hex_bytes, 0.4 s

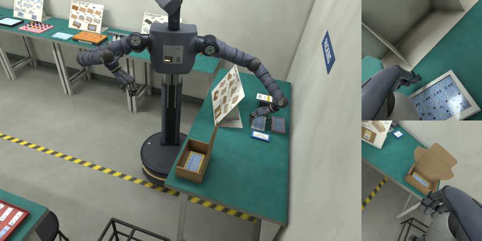R -251 813 1194, 0 100 0, 93 0 -36, 46, tips 15 16 124, 21 77 126, 4 77 125, -13 77 121, -27 79 109. L 603 1121 1366, 3 100 6, 95 -1 -31, 96, tips 15 12 123, 21 -101 126, 4 -106 126, -12 -107 122, -27 -103 103. Base. Camera 1956, 3 65 76, 100 -5 0

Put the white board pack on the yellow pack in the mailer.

8008008008008008008628008008008008008008008008008008008008008008007EA7F78DF8008008000088007E58097FD81780A8028247FA7FF8268007F480C7FE800800800
